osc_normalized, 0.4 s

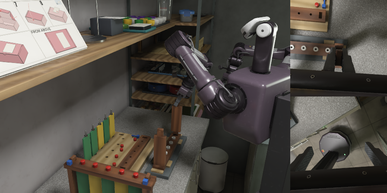R 440 -345 232, 5 29 -95, 11 -95 -29, 110. L 483 39 245, 36 22 -91, 51 -86 0, 12. Base. Camera -476 1026 828, 73 -58 -37, -62 -78 0

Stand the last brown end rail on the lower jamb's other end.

[0.000, 0.000, 0.000, 0.000, 0.000, 0.000, -1.00, 0.009, 0.005, -0.001, 0.000, 0.000, 0.000, 1.00, 0.000, 0.000, 0.000]
